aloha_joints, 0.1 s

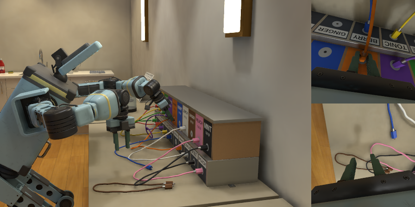R joints 135 75 -90 126 -86 99 -59, 411 -360 136, 4 -7 -100, 94 35 1, 38. L joints 128 7 -89 61 67 -75 57, 722 29 152, 53 0 -85, 0 100 0, 19. Torso joints 307. Base. Camera 303 -1615 557, 19 96 -19, 98 -20 -1
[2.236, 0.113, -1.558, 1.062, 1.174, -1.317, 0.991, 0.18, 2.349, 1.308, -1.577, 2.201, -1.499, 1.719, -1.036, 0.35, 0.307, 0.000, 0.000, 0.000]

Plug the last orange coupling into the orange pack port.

[2.243, 0.151, -1.571, 1.150, 1.146, -1.302, 1.049, 0.00, 2.351, 1.311, -1.576, 2.205, -1.498, 1.721, -1.035, 0.35, 0.306, 0.001, 0.000, 0.000]
